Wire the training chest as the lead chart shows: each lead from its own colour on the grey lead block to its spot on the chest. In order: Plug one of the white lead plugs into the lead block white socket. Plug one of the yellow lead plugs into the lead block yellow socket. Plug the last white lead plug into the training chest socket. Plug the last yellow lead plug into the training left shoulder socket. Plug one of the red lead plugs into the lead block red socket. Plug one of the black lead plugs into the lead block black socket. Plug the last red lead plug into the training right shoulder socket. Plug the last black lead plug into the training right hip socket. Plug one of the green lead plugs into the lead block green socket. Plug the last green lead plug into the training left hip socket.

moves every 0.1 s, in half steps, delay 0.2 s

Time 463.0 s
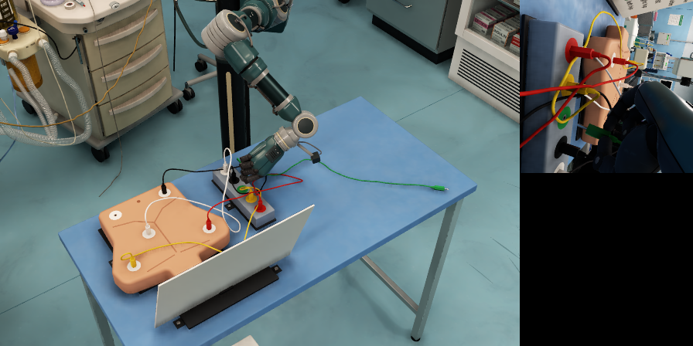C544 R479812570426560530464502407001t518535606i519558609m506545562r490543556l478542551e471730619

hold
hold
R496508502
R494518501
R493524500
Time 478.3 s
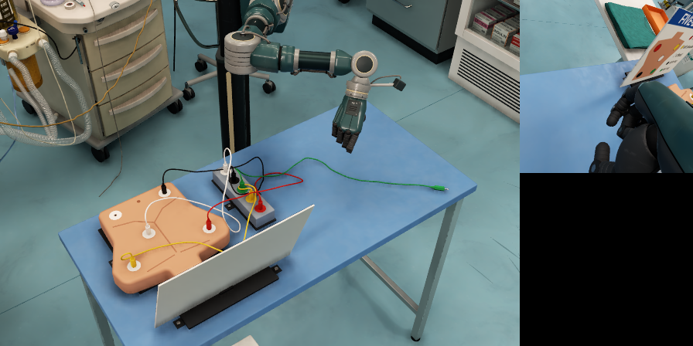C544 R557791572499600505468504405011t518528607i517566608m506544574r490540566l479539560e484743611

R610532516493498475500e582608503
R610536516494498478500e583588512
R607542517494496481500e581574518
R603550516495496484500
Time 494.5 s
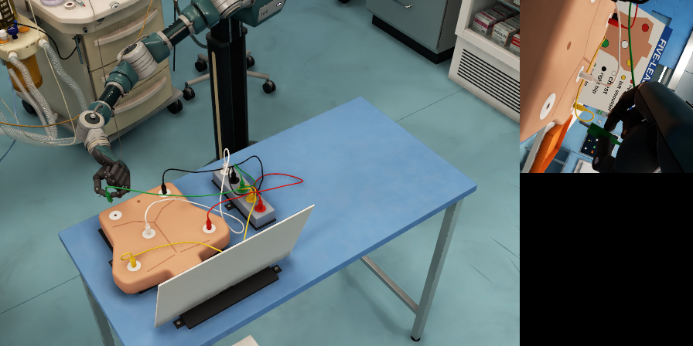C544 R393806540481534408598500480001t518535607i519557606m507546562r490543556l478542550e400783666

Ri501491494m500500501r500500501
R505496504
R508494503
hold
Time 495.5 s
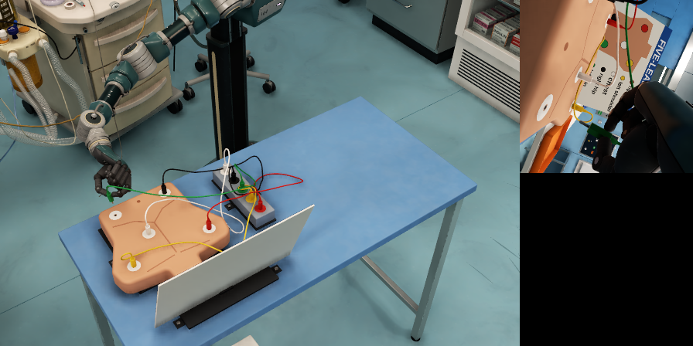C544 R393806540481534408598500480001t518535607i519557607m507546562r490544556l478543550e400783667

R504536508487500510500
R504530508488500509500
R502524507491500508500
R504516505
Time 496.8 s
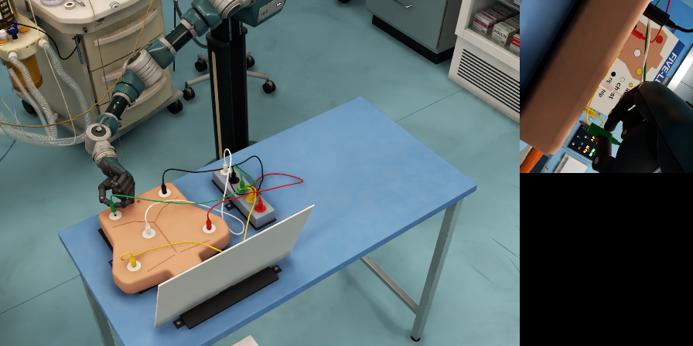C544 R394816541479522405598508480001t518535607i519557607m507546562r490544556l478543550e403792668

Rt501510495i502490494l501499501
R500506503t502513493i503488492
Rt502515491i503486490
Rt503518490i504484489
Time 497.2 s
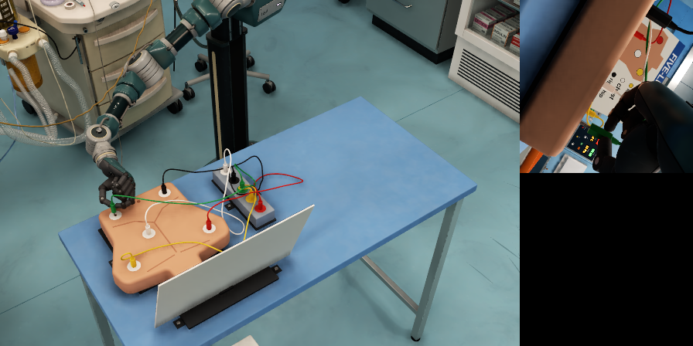C544 R394817541479521405598508480002t517535607i519557607m507546562r490544556l478542550e404792668

Rt503520488i504482487
Rt504522486i505480485
hold
R502504504
R502498504
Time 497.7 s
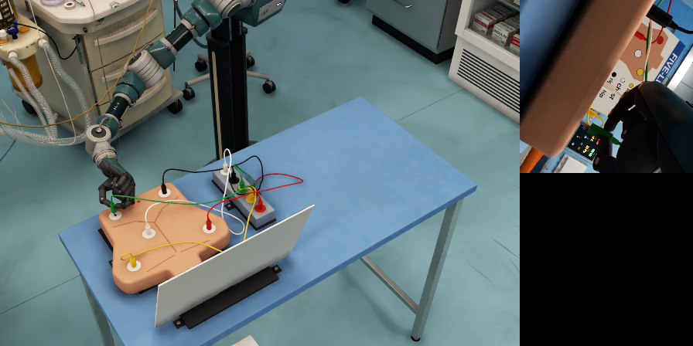C544 R394817541479521405598508480001t517535606i519557607m507546562r490544556l478542551e404792668

R502494504
R502490504
R502486504t503520488i504482487
Rt502516491i503486490r500500499l500501499
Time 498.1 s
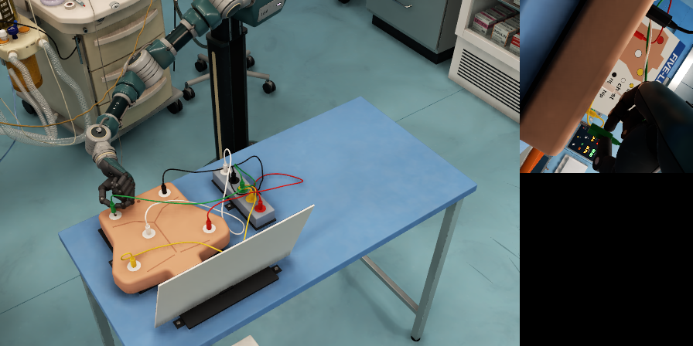C544 R394816541479522405598508480001t518535607i519557607m507546562r490544556l478542551e403792668

Rt502511494i502489493m500500499r500500498
Rt502509495i502491494r500500499
Rm500499500
Rr500500501l500500501
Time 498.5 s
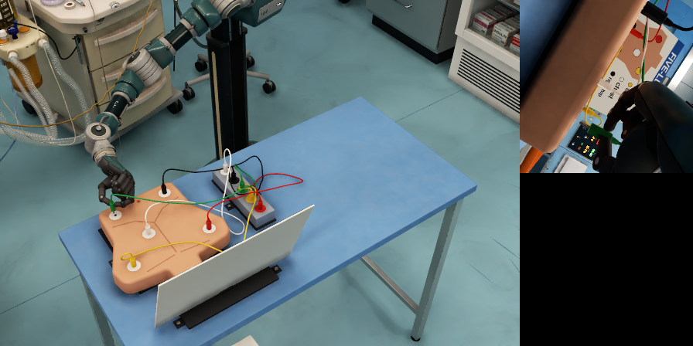C544 R394815541479522405598508480001t518535607i520557607m507546562r490544555l478542550e403791669

hold
hold
R503498500500500490500
R502498494501500481500
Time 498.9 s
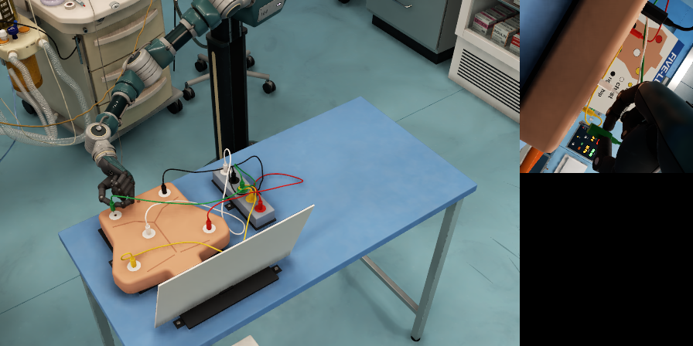C544 R394815541479522405598508480001t518535606i520557607m507545562r490544555l477543550e403791669

R502498494500500480500
R501498496501500486500
R502498501500500490500
hold
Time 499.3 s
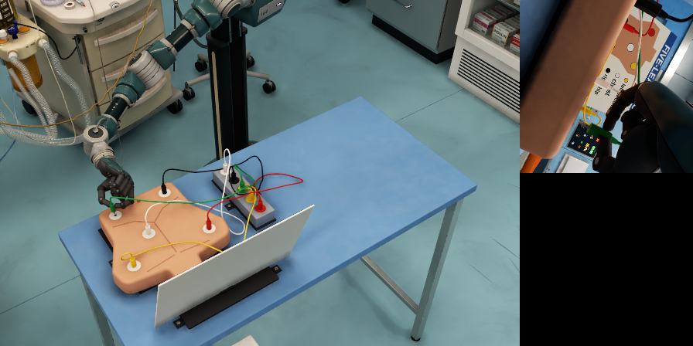C544 R394815539481524405598499480001t518535606i520557607m507545562r490544556l477543550e405791666

hold
hold
R502500504501500506500
R502504504500500510500
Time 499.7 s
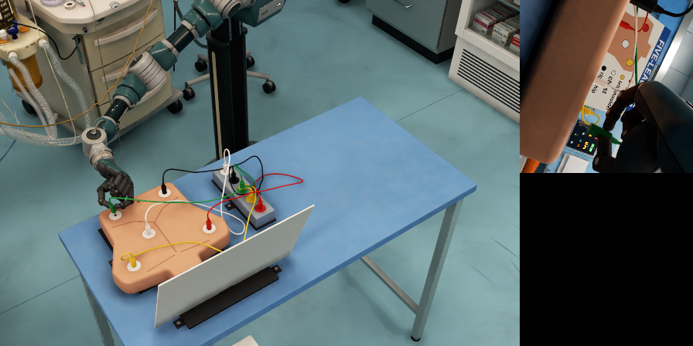C544 R394815539482525405598494480001t518535606i520557607m507545562r490544556l477543550e406792665

R504504505498500509500
R504506505t503509496m500500501l501499500
R502504504
hold
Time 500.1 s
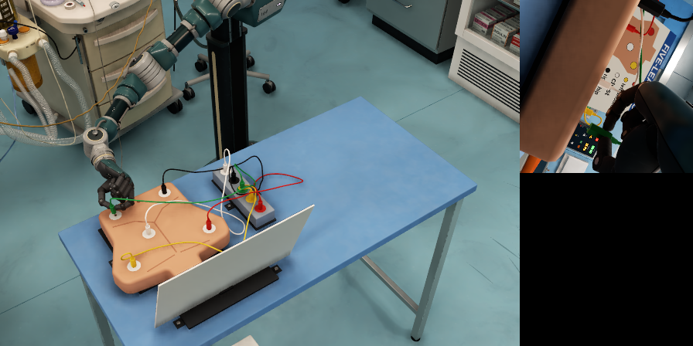C544 R394816539481523405598499480001t518535606i520557607m507545562r490544556l477543550e405792665

R502500504
R502500507
hold
R502502507
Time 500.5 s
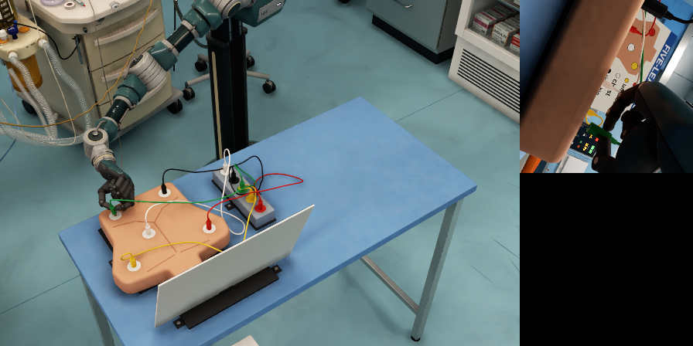C544 R394817539481523405598499480001t519534607i520557607m507545563r490544556l478542550e406792665

R502502507
R504502508t503511495i501490493
R502502507t503513493i501488492
Rt503516492i501486490
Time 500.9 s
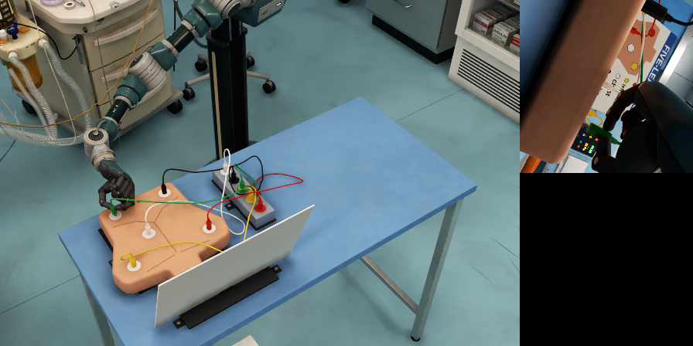C544 R394817540481523405598499480001t519534607i520557607m507545563r490544556l478542550e406792666

Rt503518490i500483488
Rt504520488i503483487
Rt504523486i504481486
hold
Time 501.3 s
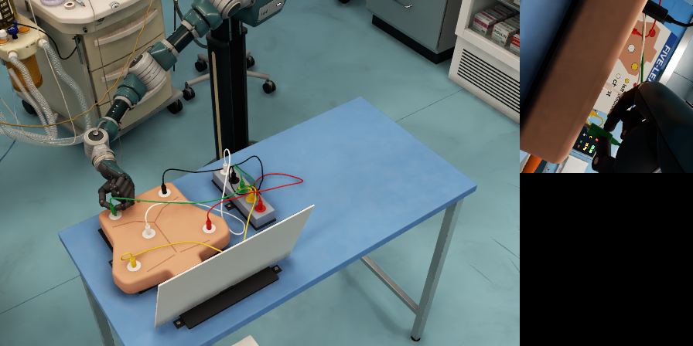C544 R394817540481523405598499480001t518534607i519556606m507545563r490544556l478542550e405793666

hold
R505500504
R506508505
R510516507
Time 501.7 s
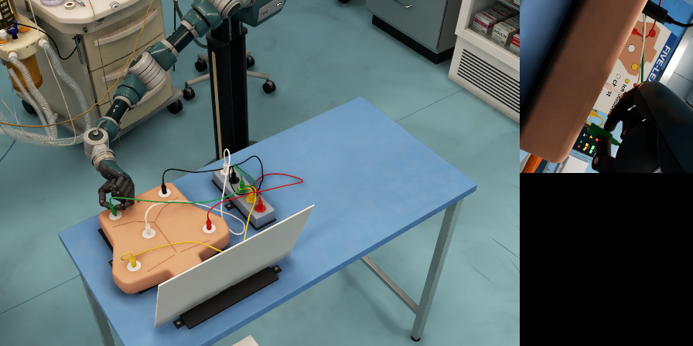C544 R394817540481523405598499480001t518535607i519556606m507545563r490544556l478542550e405793666

R508520506
R506520505
R503520502
R502520504
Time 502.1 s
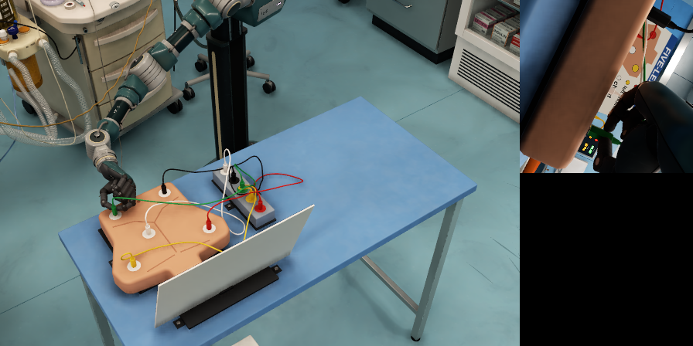C544 R394819541481523405598499480001t516535607i519556607m507545563r490544556l478542550e406794666

R502520501t508523485
hold
R505514504
R506516505
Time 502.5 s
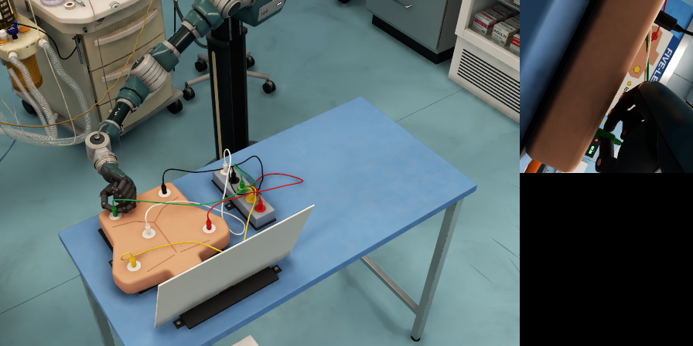C544 R395821540481523404598499481001t515535607i519556607m507545563r490544556l478542550e407794665

R505518506
R503520510
R501522508t506522484i504481486
R498522506
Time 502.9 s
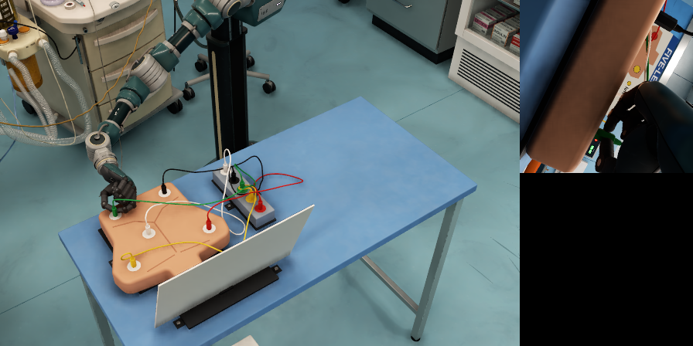C544 R395821541481523404598499480001t515535607i519556607m507545563r490544556l478542550e407794665

R498522503
R499520502
R503522502
R505520504
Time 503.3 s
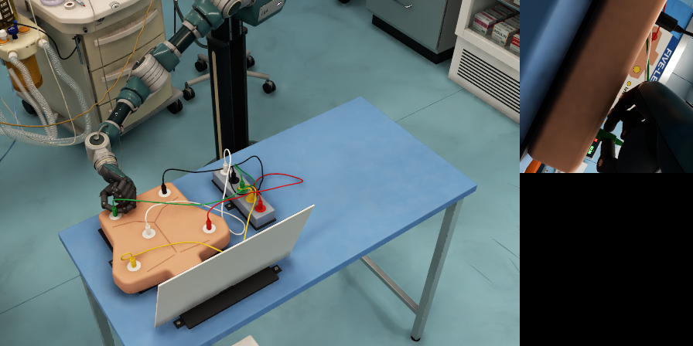C544 R394821540482523404598499481001t513535606i519557607m507545563r490544556l478542550e408794665

R505516504
R505512504
hold
R505512504
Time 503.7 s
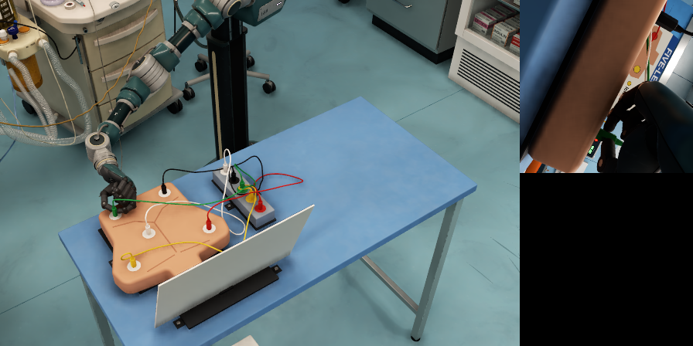C544 R394821540481523404598499481001t513535606i519557607m507545563r490544556l478542550e407794665

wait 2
Rt505516491i503486491
R505510504t502505498i501495498
R505508504t500499500i500501500
Rt500498500
Rt501498500i500502500
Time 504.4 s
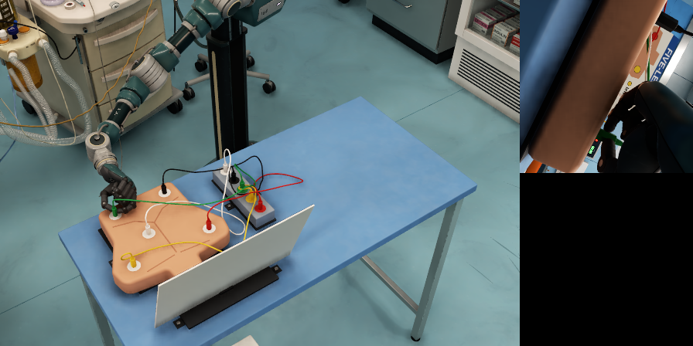C544 R394821541481523405598499481001t513535606i519557607m507545563r490544556l478542550e407794665

R506494502t501497500i500503500
R506494505t502494500i499507500m500499502r500499502l500499501
R506492509t503494500i499507500m500499506r500498503l501498505
R505490516t504495500m500498507r500498507l500499504
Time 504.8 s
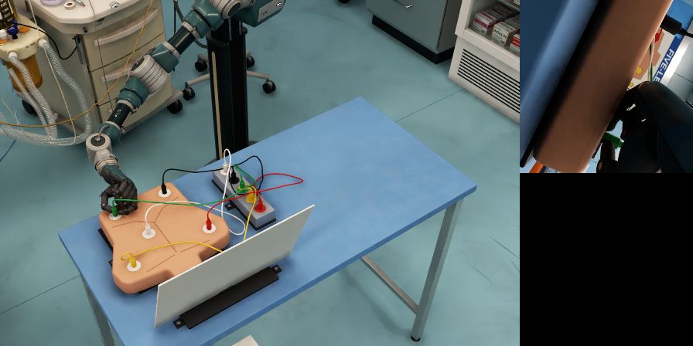C544 R395823541481524405598499481004t513532607i519558607m507545563r490544556l478542550e407795666

R506482522t503500500m500499507r500499504l501498504
R511466536m500500506l501499504
R518446546r500500502l501499504
R526426556l500501503
